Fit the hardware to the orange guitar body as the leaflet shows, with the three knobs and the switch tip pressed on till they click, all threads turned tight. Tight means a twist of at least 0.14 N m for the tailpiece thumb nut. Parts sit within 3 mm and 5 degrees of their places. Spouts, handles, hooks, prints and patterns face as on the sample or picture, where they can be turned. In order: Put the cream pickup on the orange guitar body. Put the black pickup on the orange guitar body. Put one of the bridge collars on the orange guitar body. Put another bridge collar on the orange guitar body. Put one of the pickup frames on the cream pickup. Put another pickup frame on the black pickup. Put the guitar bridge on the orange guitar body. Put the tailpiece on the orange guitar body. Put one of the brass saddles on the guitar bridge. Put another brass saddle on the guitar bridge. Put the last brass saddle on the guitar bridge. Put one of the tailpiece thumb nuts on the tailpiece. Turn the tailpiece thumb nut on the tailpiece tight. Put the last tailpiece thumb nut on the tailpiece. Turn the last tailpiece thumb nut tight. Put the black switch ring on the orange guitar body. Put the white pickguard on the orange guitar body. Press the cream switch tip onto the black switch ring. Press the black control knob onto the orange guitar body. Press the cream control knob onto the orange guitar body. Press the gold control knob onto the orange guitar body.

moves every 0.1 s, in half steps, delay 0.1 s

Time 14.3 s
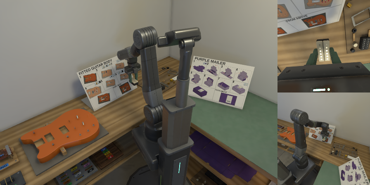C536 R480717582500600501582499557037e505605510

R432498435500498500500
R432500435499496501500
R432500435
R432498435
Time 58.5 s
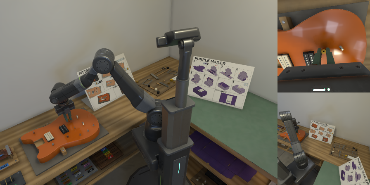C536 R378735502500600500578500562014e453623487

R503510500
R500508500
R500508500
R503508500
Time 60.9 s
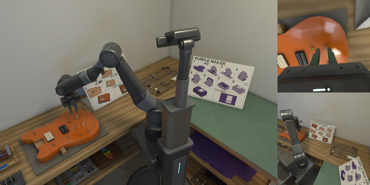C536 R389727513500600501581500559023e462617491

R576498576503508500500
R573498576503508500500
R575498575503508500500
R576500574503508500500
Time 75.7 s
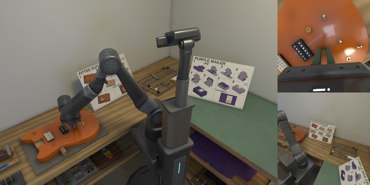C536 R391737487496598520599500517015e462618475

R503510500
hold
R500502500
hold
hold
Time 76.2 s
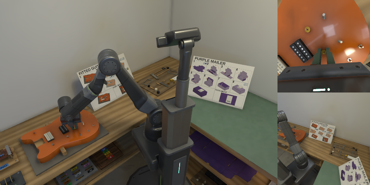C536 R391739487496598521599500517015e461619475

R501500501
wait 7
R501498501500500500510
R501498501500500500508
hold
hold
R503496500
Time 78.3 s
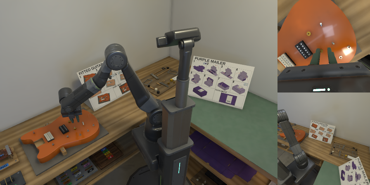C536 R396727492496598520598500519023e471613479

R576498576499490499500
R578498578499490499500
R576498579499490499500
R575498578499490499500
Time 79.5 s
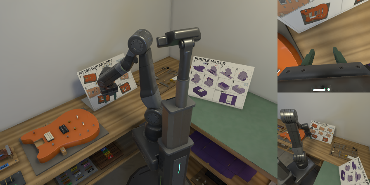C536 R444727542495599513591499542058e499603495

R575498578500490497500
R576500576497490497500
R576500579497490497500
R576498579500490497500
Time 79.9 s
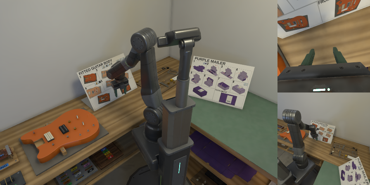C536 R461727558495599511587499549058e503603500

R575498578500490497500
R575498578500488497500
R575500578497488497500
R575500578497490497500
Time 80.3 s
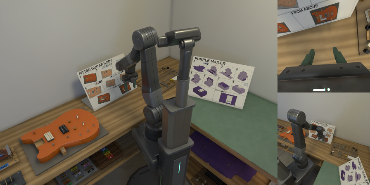C536 R478727575495599510583498556058e504604508

R575500581500490497500
R575500578500490497500
R575500578497490497500
R575498578497490497500
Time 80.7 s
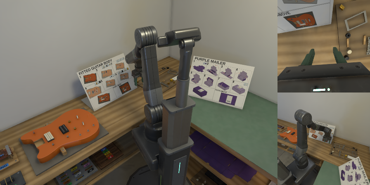C536 R494727592496600508578498563058e506607519

R575498578500490497500
R576500576500490497500
R575500575499490499500
R573498576499490499500
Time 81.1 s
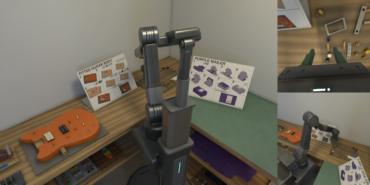C536 R511727609497600506573498569058e510612533

R575498575499490496500
R575498575499490496500
R574498574499490499500
R574498574499490499500
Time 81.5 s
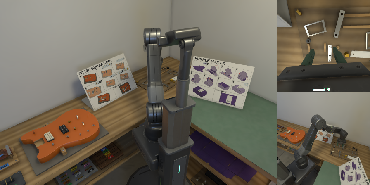C536 R527727626498600504567499574058e516619547

R575498575500490497500
R575498575500490497500
R574500574499490499500
R574502574499490499500
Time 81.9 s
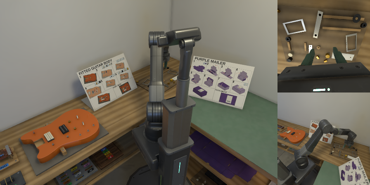C536 R544727643499600502561499579058e523630560

R575514575500490497500
R571530571500490497500
R558548558499492499500
R540554542500494500500
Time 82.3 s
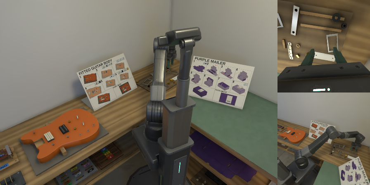C536 R560731660500600500554500584058e531647575

R521542522501496499500
R507524504
hold
R499500499
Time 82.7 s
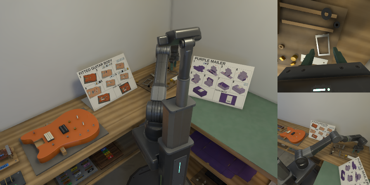C536 R566740666500600500551500586058e535658582

hold
hold
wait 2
R499496496
R497496494
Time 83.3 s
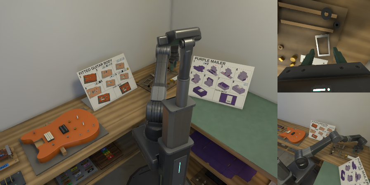C536 R566740666500600500552500586058e535658582

R497496494
hold
hold
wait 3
R499502496
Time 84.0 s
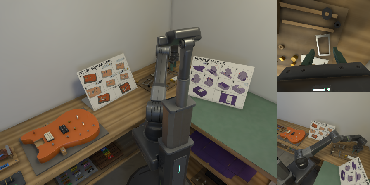C536 R566740666500600500552500586058e535658581

R497508497
R499520499
R500530497
R500536497
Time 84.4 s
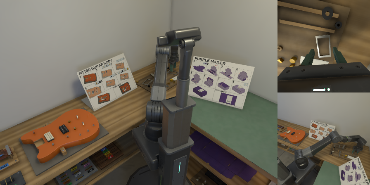C536 R566744666500600500552500586058e535658582

R500534497
R499524496
R499512496
R499502499
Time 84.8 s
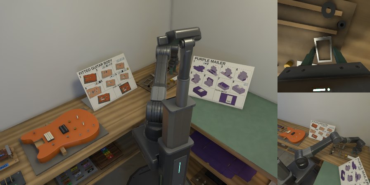C536 R566750665500600500552500586058e535661583

hold
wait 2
R500496497500500500460
R500496497500500500460
R500498497500500500460
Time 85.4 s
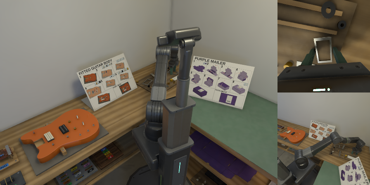C536 R566751665500600500552500586058e535661583

R497498497500500500460
R497498497500500500490
R497498497500500500490
R500492497500500500490
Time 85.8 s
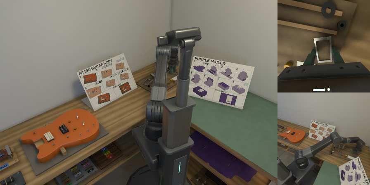C536 R566751665500600500552500586049e535661583

R500480497
R500456497
R497426497
R486410486
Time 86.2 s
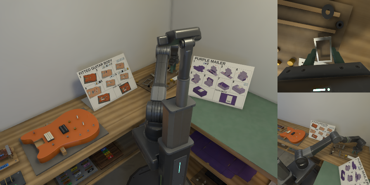C536 R566744665500600500552500586049e535660582

R468410470
R449430449500502500500
R431460434500504500500
R419484425500504500500
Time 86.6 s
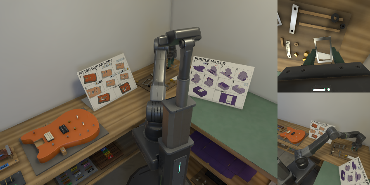C536 R558728658500600500553500585049e531646574

R419494422
R419498422500504500500
R419498422
R418498423499504501500
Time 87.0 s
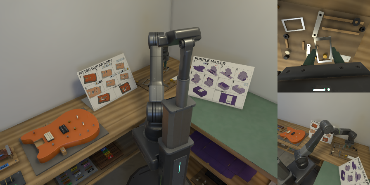C536 R540727641501600501555499584049e522630561

R418498423499504501500
R419498422500504500500
R419498422500504500500
R419498425
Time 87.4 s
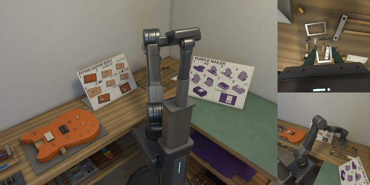C536 R522727625501600501557499582049e514620548

R419498425499502501500
R421498424499504501500
R421498424500504500500
R419498422500504500500
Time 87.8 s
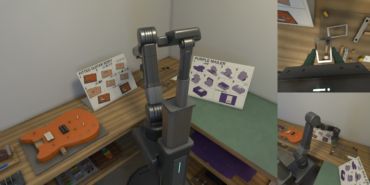C536 R505727608500600500560500580049e507613536

R418498423499504501500
R421498424499504501500
R421500424
R421500424500504500500
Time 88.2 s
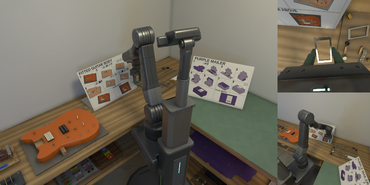C536 R487727592501600500562499579049e502609524

R419498425
R419498425499504501500
R421500424
R421500424499504501500
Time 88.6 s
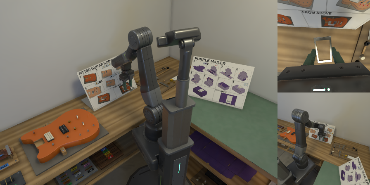C536 R469727575501600500564499577049e498607514

R421498424
R421498426500504503500
R421500426
R419500425499504501500
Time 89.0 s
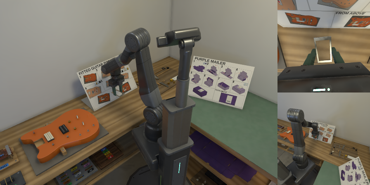C536 R452727559500600501566499575049e495606506

R418498426
R418498426499504501500
R419500425
R419500425499504501500
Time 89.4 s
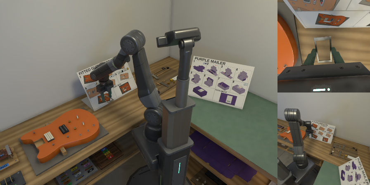C536 R434727542500600500568500573049e490606501

R419500425500504500500
R418498426500504500500
R418498426499504501500
R418500426
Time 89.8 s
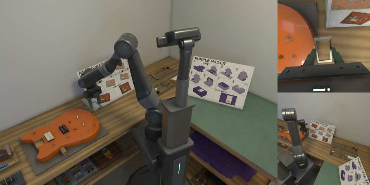C536 R416727526501600501570499571049e481608496

R421500426499502501500
R421498426499504501500
R421498426499504501500
R421500426499504501500
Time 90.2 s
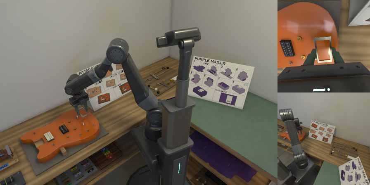C536 R398727509501600500572499569049e471612491

R421500426500504500500
R421500426500504500500
R421500426
R424498426499504501500
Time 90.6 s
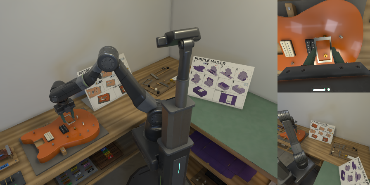C536 R380727493501600500574499567049e460619484

R424498426
R425508428500504503500
R428522431
R442530445499502501500
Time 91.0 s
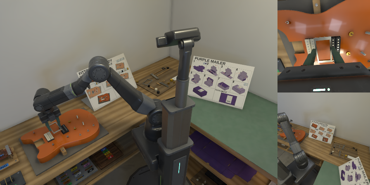C536 R363729477500600500576499565049e448628476

R464530465
R485522484
hold
R501500501
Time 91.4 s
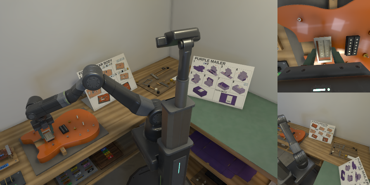C536 R356735470500600500576500565049e440637471

hold
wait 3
R503500503
R504500504
hold
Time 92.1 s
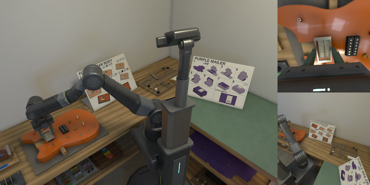C536 R356735470500600500576500565049e440637471

hold
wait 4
R501500501
R501504501
R501506501
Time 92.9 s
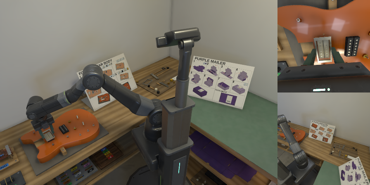C536 R356735470500600500576500565049e440637472

R501506501
R501508501
R503508500
R503508500
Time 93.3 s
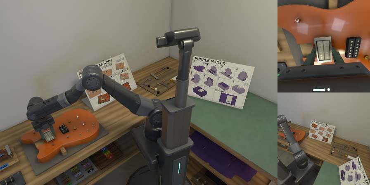C536 R356737471500600500576500565049e440637472

R503508500
R501508501
R501506501
R501504501
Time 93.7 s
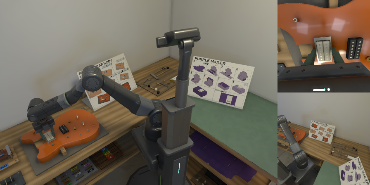C536 R356739471500600500576500565049e439638471

R503502500
hold
hold
R501498501
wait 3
R501498501500500500510
R501498501500500500508
hold
hold
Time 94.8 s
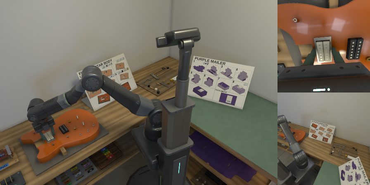C536 R356739471500600500576500565059e439638471

R503494500
R501480499
R501462499
R503444500
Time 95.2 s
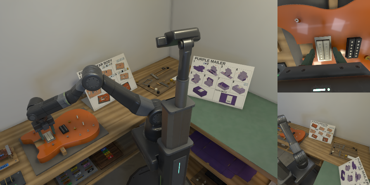C536 R356736471500600500576500565057e439638472

R510444507500502500500
R524468522500506500500
R539490540500510500500
R557498559500514500500
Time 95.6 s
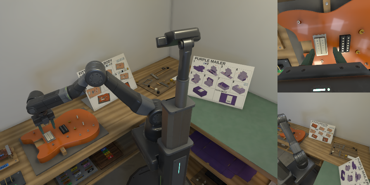C536 R359728474500600500578500562057e444633473

R569498572500516500500
R573498576500516500500
R575498578500518500500
R573498576501518499500
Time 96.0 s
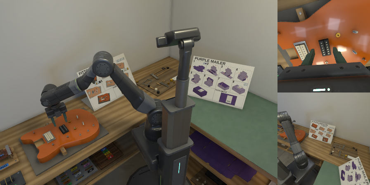C536 R374728489500600500585500552057e453624480

R573498576501518499500
R573498576500518500500
R573498576500516500500
R573498576501516499500
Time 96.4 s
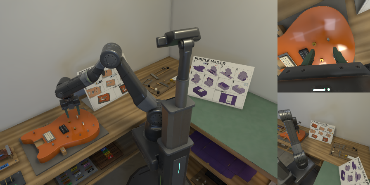C536 R390727506500600499592500540057e463617488

R573498576501518499500
R573498576500518500500
R573498576500516500500
R573498576501518499500
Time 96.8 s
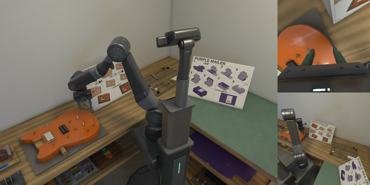C536 R406727523500600499596500528057e472612495

R575498575501518499500
R573498576501516501500
R573500576500516500500
R575500575501518499500
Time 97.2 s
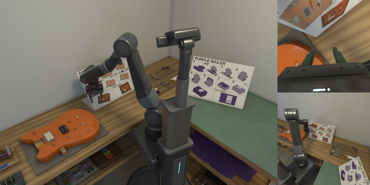C536 R422727540499600500599501515057e480609501

R575498575501518499500
R573498576501518499500
R573498576501518499500
R572500575500516500500
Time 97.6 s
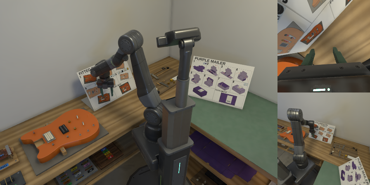C536 R438727556500600500600500501057e486608506

R572498575500516500500
R573498576501518499500
R573498576501518499500
R572500575501518499500
